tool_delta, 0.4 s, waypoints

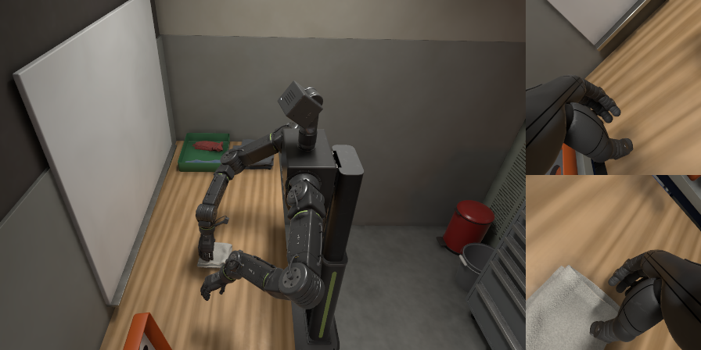R -193 1161 1024, 1 93 37, -5 37 -93, 48, tips 13 9 104, 18 70 105, 3 70 105, -11 70 102, -23 72 92. L -148 1091 774, 1 100 0, 100 -1 2, 30, tips 13 -18 104, 17 -61 105, 3 -61 105, -11 -61 102, -23 -62 92. Base. Camera 1254, 1 59 81, 100 -2 0

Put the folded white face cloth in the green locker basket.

R500421532451500500501t500500500i500500500m500500500r500500500l500500500 L500500500500500500501t500501500i500500500m500500500r500500500l500500500
